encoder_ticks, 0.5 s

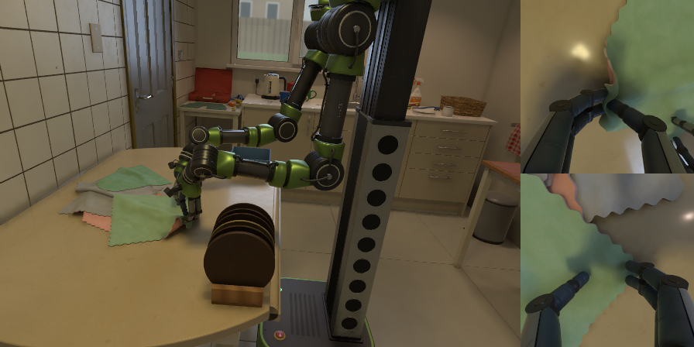R joints -24 16 75 28 -61 134, 558 36 796, 0 0 -100, -46 -89 0, 50, tips 0 -34 146, 12 33 147, -12 33 147. L joints 12 -5 105 38 -73 123, 495 228 828, 8 -7 -99, 73 -68 11, 0, tips 0 7 143, 12 -8 145, -12 -8 145. Torso joints 656. Base. Camera 241 1119 1342, 3 -93 -36, -100 -6 6
1780,2232,2905,2362,1351,3569,50,0,-34,146,12,33,147,-12,33,147,2181,1996,3237,2480,1217,3445,0,0,7,143,12,-8,145,-12,-8,145,656,0,0,2048

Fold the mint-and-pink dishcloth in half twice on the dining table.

1780,2231,2902,2362,1353,3567,40,0,-30,146,12,28,147,-12,28,147,2181,1996,3237,2480,1217,3445,0,0,-1,140,12,-1,142,-12,-1,143,656,0,0,2048
